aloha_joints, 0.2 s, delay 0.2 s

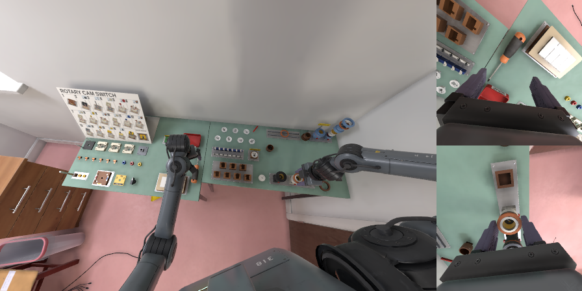R joints 12 98 -62 127 -41 -21 44, 203 -447 90, 2 0 -100, -93 37 -2, 50. L joints 15 -4 -29 96 11 -111 19, 461 46 126, 0 0 -100, 0 100 0, 94. Torso joints 592. Base. Camera 215 -19 821, 37 -13 -92, -33 -94 0
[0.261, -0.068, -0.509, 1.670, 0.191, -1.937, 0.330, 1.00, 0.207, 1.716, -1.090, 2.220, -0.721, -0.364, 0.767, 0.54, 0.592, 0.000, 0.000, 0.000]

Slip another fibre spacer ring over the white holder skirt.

[0.261, -0.068, -0.508, 1.670, 0.191, -1.937, 0.330, 1.00, 0.208, 1.705, -1.086, 2.217, -0.735, -0.376, 0.774, 0.43, 0.592, 0.000, 0.000, 0.000]
